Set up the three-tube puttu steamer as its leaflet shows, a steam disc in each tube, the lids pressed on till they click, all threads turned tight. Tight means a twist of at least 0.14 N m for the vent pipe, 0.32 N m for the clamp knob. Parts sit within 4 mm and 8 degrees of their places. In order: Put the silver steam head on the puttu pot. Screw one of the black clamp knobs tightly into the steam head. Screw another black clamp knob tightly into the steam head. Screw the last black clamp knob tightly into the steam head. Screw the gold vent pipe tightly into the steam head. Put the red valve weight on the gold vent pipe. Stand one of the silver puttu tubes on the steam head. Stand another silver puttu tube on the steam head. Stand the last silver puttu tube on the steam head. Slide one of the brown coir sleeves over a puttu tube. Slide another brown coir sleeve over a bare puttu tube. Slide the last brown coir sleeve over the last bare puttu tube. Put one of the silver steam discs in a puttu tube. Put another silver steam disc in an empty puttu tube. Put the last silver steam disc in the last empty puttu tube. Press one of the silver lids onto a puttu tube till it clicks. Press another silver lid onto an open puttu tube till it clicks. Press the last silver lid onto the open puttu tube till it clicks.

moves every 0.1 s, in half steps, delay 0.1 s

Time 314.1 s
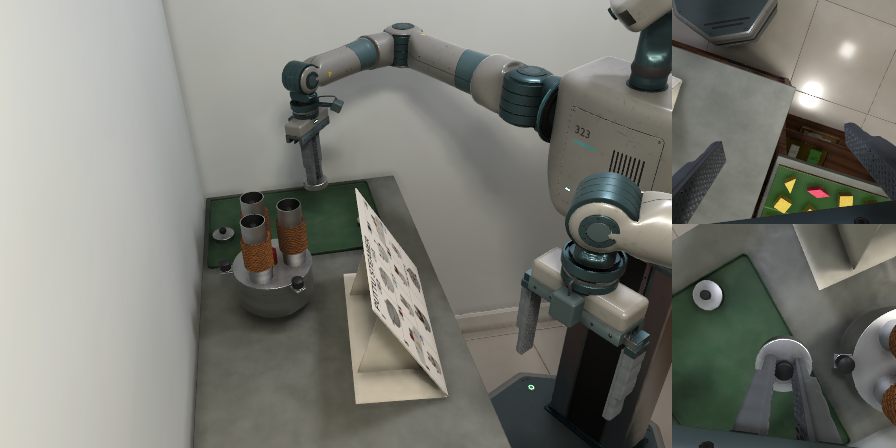C535 R477704586505600497451500413018e539641646 L571666387500600500558500418128e649609357

R434424388499500496500
R434424386497500497500
R434426386
R436426388498500499500e408466390
R436426388498500499500
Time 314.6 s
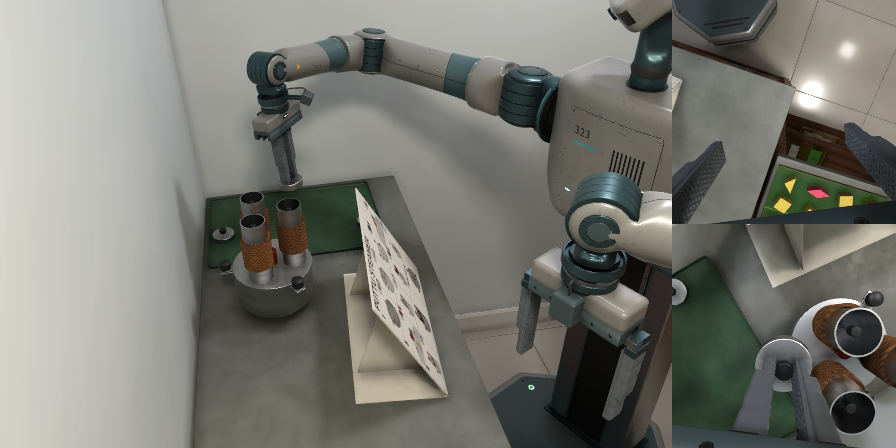C535 R463689564508600495451500413018e519638629 L571666387500600500558500418128e650609357

R434428386498500499500
R431436385497500497500
R429452379
R434482388499500498500
R445524404499500498500
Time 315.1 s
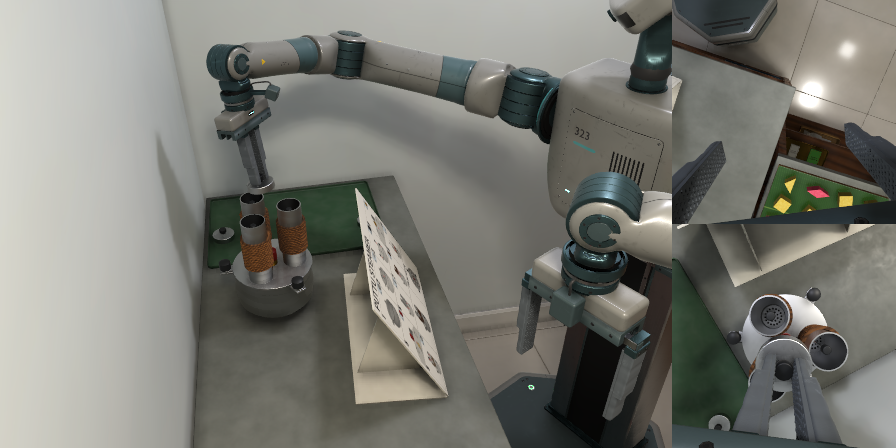C535 R449677542511599494451500413018e503631606 L571666387500600500558500418128e650610357

R463552434
R479562465
R491548486
R499528496
hold
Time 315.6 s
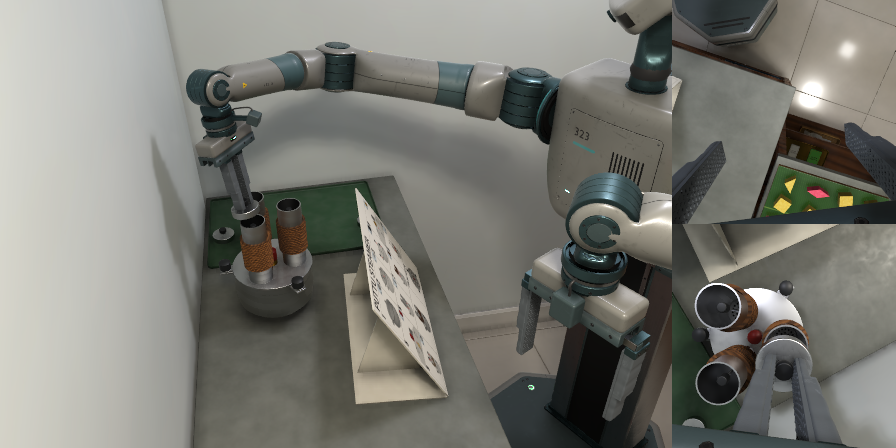C535 R443686531512599494451500413018e497632592 L571666387500600500558500418128e650610357

hold
hold
hold
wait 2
R505498503
hold
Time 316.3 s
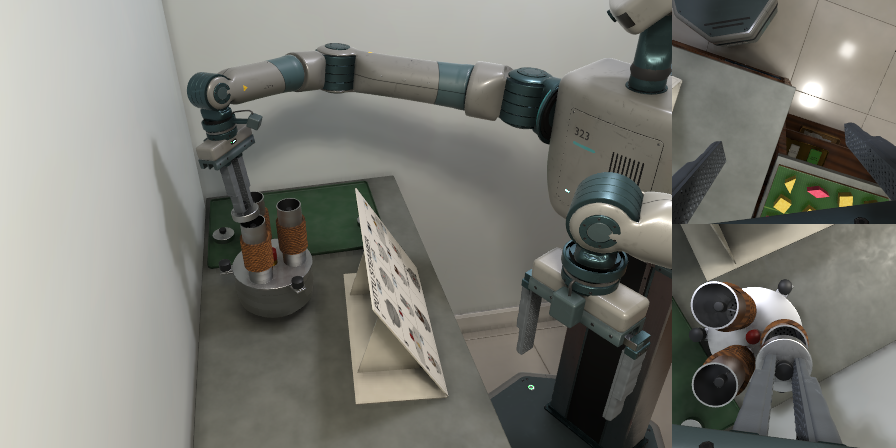C535 R442687531512599493451500413018e497633592 L571666387500600500558500418128e650610357

hold
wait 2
R506498498
R508502498
R511504495
R513506494
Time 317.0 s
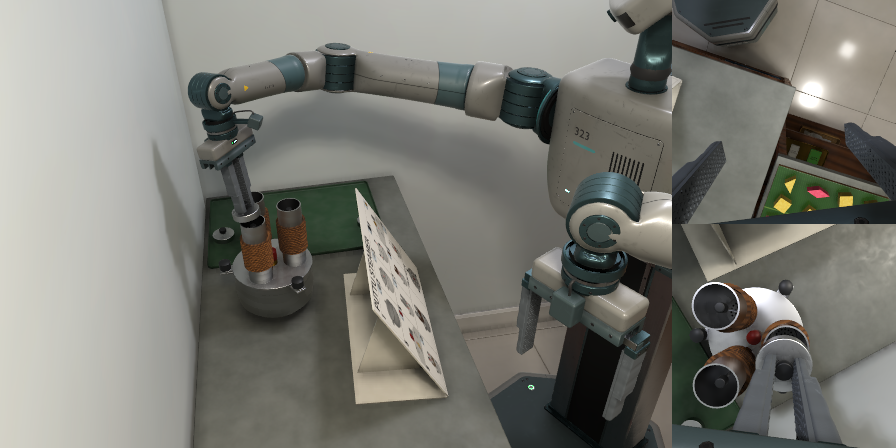C535 R443687531512599493451500413018e497633593 L571666387500600500558500418128e650610357

R515506493
R513506494
R509506495
R507504496
R509502495
